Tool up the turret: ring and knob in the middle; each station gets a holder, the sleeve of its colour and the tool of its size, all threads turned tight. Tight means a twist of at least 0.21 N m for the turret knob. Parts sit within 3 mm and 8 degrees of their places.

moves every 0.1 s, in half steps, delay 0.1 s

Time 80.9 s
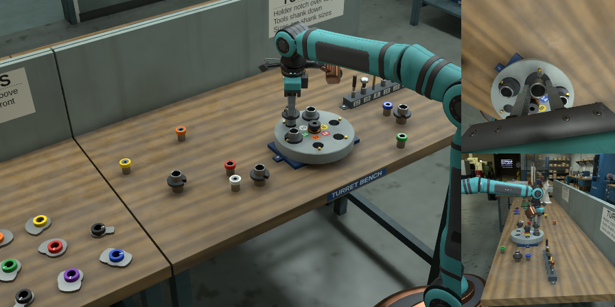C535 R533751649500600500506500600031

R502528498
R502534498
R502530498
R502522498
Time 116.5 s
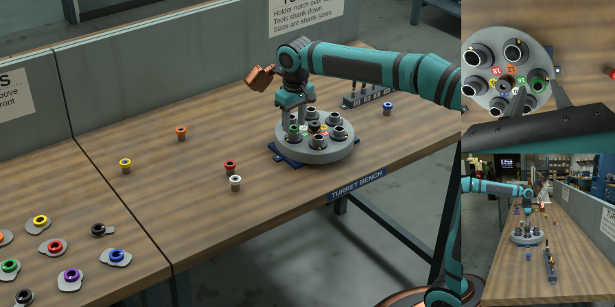C535 R533751630500600500422500438048

R458436456
R438466437
R422502425
R417524418
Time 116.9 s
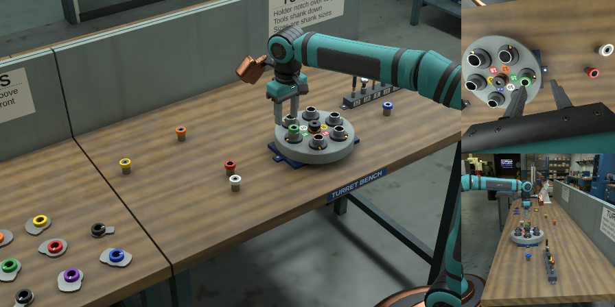C535 R526742622500600500422500438048

R414536416
R412538414
R412538415
R415538414
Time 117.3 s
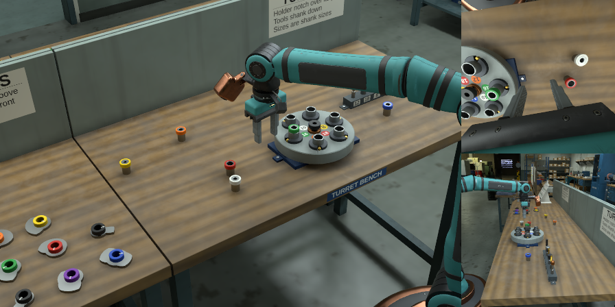C535 R511748608501600501422501438048

R415540417
R418538419
R431542432
R449544449
